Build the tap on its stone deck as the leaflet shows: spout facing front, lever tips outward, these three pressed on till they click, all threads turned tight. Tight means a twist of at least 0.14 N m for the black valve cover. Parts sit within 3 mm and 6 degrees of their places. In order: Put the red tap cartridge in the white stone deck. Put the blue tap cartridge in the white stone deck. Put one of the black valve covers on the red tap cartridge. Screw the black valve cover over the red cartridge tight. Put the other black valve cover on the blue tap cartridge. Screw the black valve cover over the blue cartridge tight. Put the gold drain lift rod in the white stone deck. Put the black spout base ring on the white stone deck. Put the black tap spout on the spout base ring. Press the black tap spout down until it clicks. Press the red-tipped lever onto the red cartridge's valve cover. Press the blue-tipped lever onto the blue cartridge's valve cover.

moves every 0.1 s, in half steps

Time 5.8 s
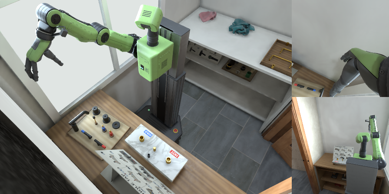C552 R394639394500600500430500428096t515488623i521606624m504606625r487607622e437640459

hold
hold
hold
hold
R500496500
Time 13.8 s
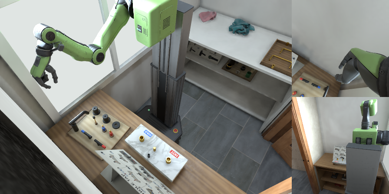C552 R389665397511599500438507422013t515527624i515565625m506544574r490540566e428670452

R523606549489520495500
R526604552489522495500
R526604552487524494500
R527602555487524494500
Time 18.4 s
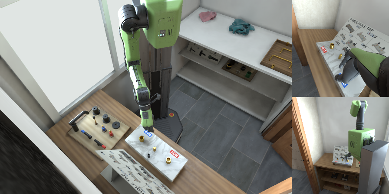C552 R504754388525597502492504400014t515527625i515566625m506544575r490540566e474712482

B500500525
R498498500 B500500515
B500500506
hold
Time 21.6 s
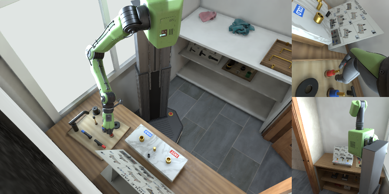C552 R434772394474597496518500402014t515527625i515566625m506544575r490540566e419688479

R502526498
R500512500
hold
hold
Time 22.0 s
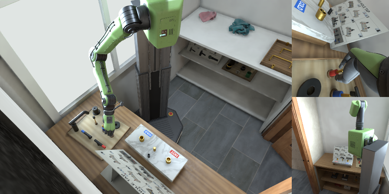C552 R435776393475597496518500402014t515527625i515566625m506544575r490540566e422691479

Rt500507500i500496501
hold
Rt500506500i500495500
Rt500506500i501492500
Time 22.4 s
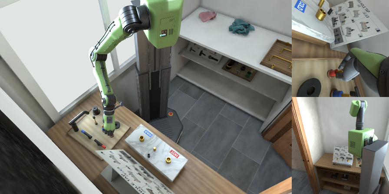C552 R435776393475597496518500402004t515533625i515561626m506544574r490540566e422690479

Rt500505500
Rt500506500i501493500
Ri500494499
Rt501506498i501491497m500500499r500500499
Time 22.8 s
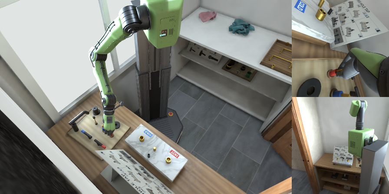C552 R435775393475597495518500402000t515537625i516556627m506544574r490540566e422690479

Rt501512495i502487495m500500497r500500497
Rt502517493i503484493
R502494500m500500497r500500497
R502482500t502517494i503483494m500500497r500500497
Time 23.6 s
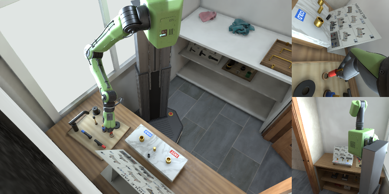C552 R436764392470595494522501403000t514537625i516554626m506544567r490541558e416686478

R529420486499482516500m500500497r500501498
R539414482497480516500
R555424475493480510500t502510497m500501498r500501499
R570444464488484501500t503512496i502489496
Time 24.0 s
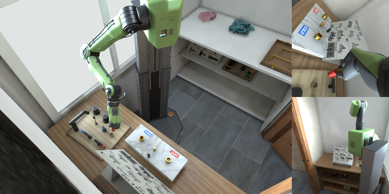C552 R446747387463592486536500407000t514538624i516554626m506545564r490542557e412682475

R580466458486488493500t503514495i502487495r500501499
R588480453483488487500t503515495i503486495m500500499
R590488451481488485500t502510497i502491497
R590492451483492485500t502509497i501492497
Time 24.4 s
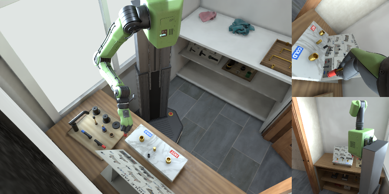C552 R466743376473592471543485411000t515538624i517554626m506545563r490543556e427696475

R590496451489496487500i500491497
R589498449493498488500m500500501
R591500449500498492500r500500501
R591502449506498494500
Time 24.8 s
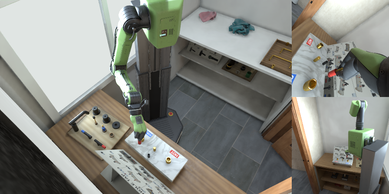C552 R486743365481593468543479412000t515538624i516555626m506545564r490543556e451709469

R591504449512494497500i502490496
R591508449518490501500t501511497i502488496m500500499
R593508447522486505500t501513496i502487495r500500499
R593508447522482507500t502515495i502485494
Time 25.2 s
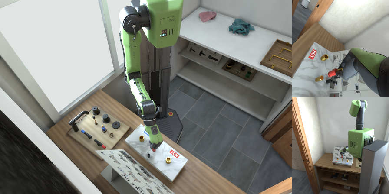C552 R506745353481596480551492414000t515538624i516554626m506545563r490543556e475712453

R590510451516478505500t502516494i503484493
R582514456510478505500t502518493i503483493
R564514467504482504500i503485494
R541510480500488502500
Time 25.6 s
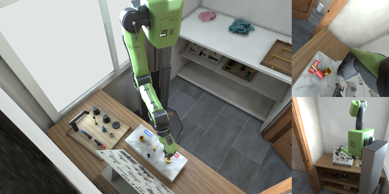C552 R521748344480597484563501423000t515542623i517551625m506545563r490543556e490707438

R522506491498494500500
R508502498
hold
R502500500500500500500
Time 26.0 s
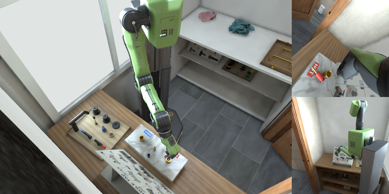C552 R523748344480597483565500424000t515541623i517551625m506545563r490543556e492707437

Rt501507498i501492497m500501498r500501498
Rt500501499i500498499m500501499r500501499
R498500500i501498499m500499502r500499502 B500500503
Ri501498499m500499504r500498504 B500500510
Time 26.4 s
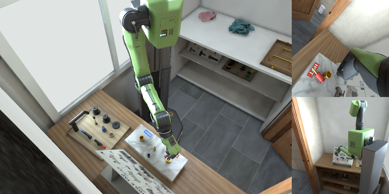C552 R524748344480597483565500424000t515540623i517551625m506545563r490543556e492707437

Rm500499504r500499504 B500500520
R502500500m500500503 B500500531
Rr500500502 B500500540
Rm500500502 B500500549
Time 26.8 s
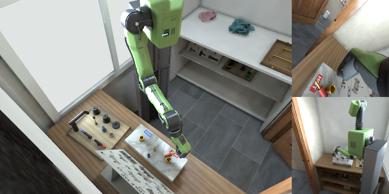C552 R540748346482597481573500431000t515540623i517552625m506544567r490542560e497707435

R502500500 B500500556
B500500563
R502498502 B500500569
B500500574
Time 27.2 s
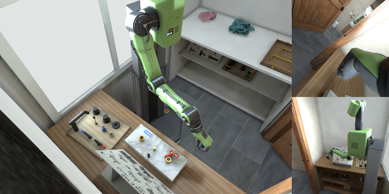C552 R569748354486597478585500447000t515540623i517552625m506544568r490542560e509707433

B500500576
B500500578
B500500579
B500500578
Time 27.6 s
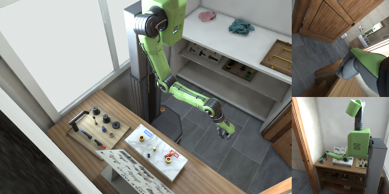C552 R601748371492597476595500469000t515540623i517552625m506544568r490542560e524707434

R502500501 B500500576
B500500572
B500500567
B500500560
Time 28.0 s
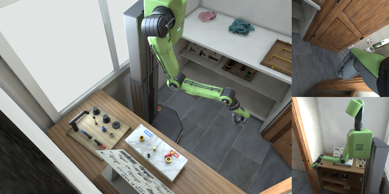C552 R626748393497597474600500490000t515540623i517552625m506544568r490542560e537707438

B500500553
R499500499 B500500545
Ri500497499 B500500536
B500500526
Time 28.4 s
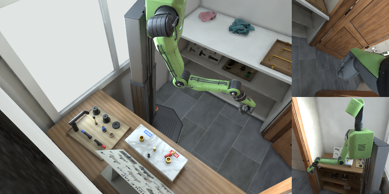C552 R639748409501597474600500503000t515540623i517552625m506544568r490542560e545707442

B500500516
R497500500 B500500507
hold
hold
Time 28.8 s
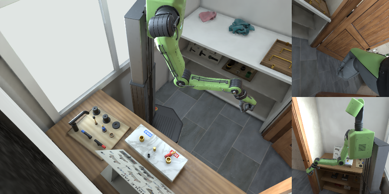C552 R640748411501597474600500505000t515540623i517552625m506544568r490542560e547707443

hold
hold
R490500495497496503500
R475498489491492508500t501498500i500503500m500499501r500499502
R453500479485484516500t500488501i498513501m500499504r500499504
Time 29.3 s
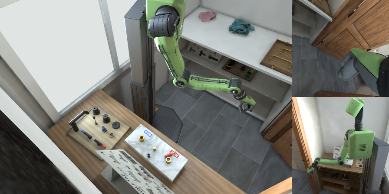C552 R637748410500596471600503508000t515539623i517552625m506544568r490541561e545707442

R434502469480476522500t500482501i498520501m500500506r500499505
R422502461475470529500i498517500m500500502
R413502456475466532500m500500502
R410502456475466535500
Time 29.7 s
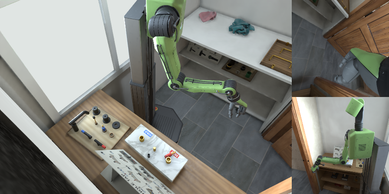C552 R621748401489588453593526527021t515522624i515572625m506543573r490540566e537709438

R407502456476464536500i500501500
R409502454477464538500
R407504453480464538500
R407506453483462541500
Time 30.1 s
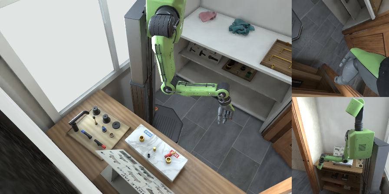C552 R600748391482574435571555543022t515521624i515573625m506543574r490540566e527710432

R407508453486464546500
R409508452492466549500
R409510452494466552500
R409512452500468555500
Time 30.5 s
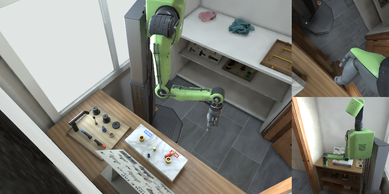C552 R579750380477561424533578553022t515521624i515573625m506543574r490540566e519709425

R409512452507472557500
R410514450513476562500
R412514449518480561500
R412514452518478553500
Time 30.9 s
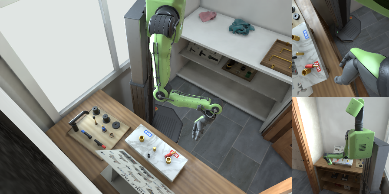C552 R559753369466555424485577563022t515521624i515573625m506543574r490540566e517706417

R409516452519474547500
R407516453519474541500
R409516454522476539500
R417514455524484537500
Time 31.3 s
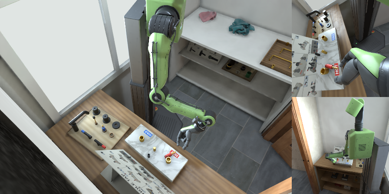C552 R539756359462555426450556567022t515521624i515573625m506543574r490540566e511703410

R429512460524492535500
R453508472521502527500
R476504484517510520500
R489500493509508511500
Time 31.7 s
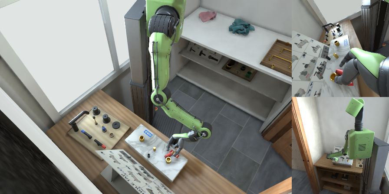C552 R527759353450558435441532574022t515521624i515573625m506543574r490540566e515700405

hold
hold
hold
R503508500504502502500
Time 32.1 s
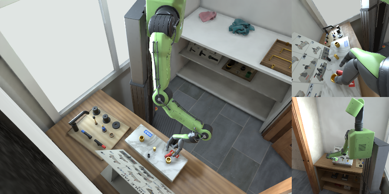C552 R526758353449558436441531575022t515521624i515573625m506543574r490540566e516700405

R506520500510502502500
R507530502513506502500
R504534502511512504500
R504530502507512502500
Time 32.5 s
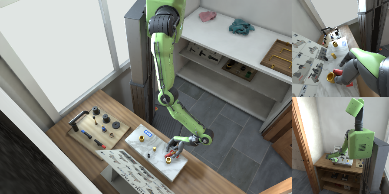C552 R527764353444561444445523581022t515521624i515573625m506543574r490540566e525699403

R503524500503508497500t500504500i500496500
R503514500t500505500i500495500
Rt500505500
Rt500504500i499495500
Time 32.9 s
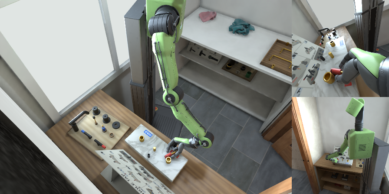C552 R527767354442562447448522583016t515526624i516569626m506543574r490540566e529697403

Rt500504500i499495500
Rt500504500i499495500
Rt500504500i500495500
R500502497499500498500t500504500i500494500
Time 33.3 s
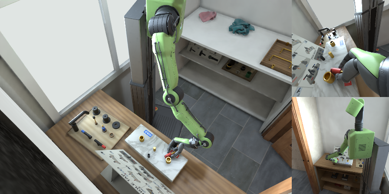C552 R527767354442562447448522583008t515530624i516563626m506543574r490540566e530697403

R500502497t500504500i500496500
Rt500504498i500495498
Rt501512496i502488495m500500497r500500498
Rt502519493i503481492r500500497
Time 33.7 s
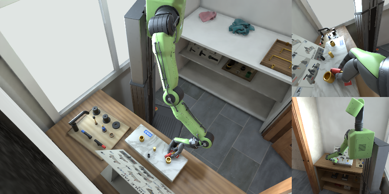C552 R527768353442562447449522583006t515532624i516561625m506543573r490540565e530697403

Rt501516495i502484494m500500497r500500497
R502488499500496500500t501514496i502486496m500500497r500500497
R500478500498492501500t501516495i503484495m500500497r500500497
R498472501496486498500t500509497i502490497m500500497r500500497
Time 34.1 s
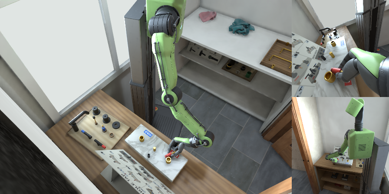C552 R527766353443562446446522581005t516533624i516562626m507544569r490541561e527698403

R500472503492482494500t500510497i502486496m500500497r500501497
R506472508486478486500t500512496i502484494m500500497r500501497
R515470511480476480500t500514495i503482493m500500497
R526466518478480474500t500517494i503481493m500500497r500501498
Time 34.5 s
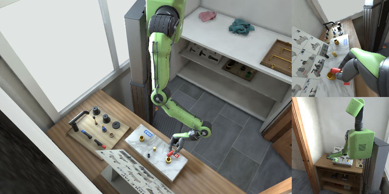C552 R530759354459560432437536569005t515532624i516560625m507544565r490542557e512702407

R536460524476484468500t501519494m500501498
R550462531475488461500m500501498r500501499
R562470536475492453500
R572480538480496446500
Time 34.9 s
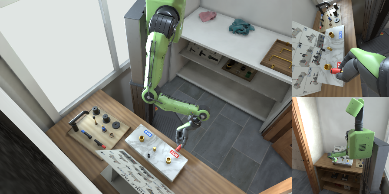C552 R542752360484554418446565554005t514533624i515561625m507545563r490543556e500703412

R576486540485498445500
R578490539489502444500
R578490539492504441500
R578490539495506441500
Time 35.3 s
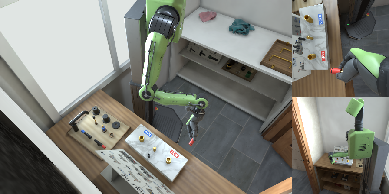C552 R560749369505549413481586547005t514533624i515561625m507545563r490543556e497705418

R579490538500508442500
R582492541505512444500
R583494542509516445500
R588494541513520447500
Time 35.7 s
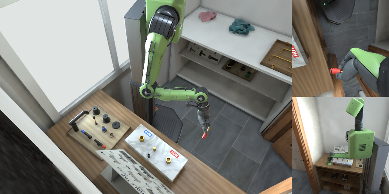C552 R578746377517546413523584549005t514533624i515561625m507545563r490543556e499708425

R590494541517522449500
R593496544521524451500
R593498544526526454500
R594498546527526458500
